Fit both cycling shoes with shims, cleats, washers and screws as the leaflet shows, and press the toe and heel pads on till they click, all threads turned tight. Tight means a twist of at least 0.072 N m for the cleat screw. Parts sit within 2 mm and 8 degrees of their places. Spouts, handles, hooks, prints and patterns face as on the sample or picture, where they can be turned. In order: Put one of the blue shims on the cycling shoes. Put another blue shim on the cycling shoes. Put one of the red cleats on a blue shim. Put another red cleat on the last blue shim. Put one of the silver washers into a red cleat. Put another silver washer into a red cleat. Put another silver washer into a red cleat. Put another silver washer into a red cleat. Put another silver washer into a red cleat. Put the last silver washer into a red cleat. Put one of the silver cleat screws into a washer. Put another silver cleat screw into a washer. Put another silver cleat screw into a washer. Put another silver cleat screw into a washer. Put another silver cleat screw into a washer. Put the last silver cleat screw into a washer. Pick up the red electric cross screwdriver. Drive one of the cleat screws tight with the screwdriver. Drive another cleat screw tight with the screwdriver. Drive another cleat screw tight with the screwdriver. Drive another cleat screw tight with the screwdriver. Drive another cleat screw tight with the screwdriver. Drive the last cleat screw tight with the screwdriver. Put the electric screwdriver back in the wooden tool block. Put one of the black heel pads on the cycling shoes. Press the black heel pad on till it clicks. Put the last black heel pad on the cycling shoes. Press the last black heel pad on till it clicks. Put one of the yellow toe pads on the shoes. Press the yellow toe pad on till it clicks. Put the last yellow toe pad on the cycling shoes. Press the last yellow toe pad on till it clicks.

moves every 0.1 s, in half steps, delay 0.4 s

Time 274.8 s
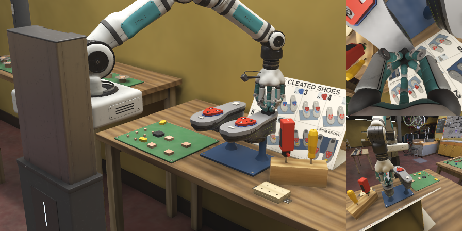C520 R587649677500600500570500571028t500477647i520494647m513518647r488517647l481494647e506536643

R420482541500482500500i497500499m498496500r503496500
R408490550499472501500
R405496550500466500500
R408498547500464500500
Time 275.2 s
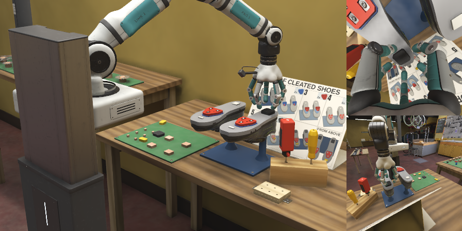C520 R580645680500600501569499572066t500461647i539488647m525534647r475534647l461488647e500530643

R410500546500462500500
R411504547500462500500
R410510546501462501500
R411514544500462503500
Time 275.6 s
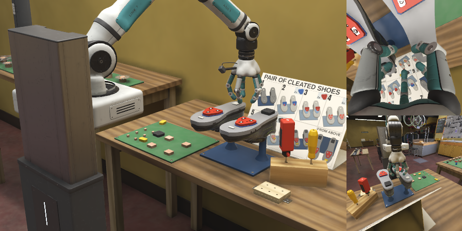C520 R563643690500600500553500585061t500462647i537488647m523531647r478531647l463488647e492523646

R414520544500462503500
R414524544500462500500
R415530543500462500500
R415532543501462501500
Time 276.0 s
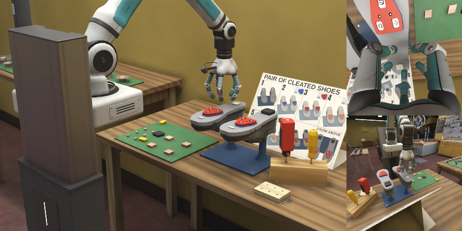C520 R544645700500600500527500596060t500462647i537488647m523531647r478531647l463488647e483518649

R418538543501462501500
R420542541501462501500
R422546538501462501500
R422548538500462500500
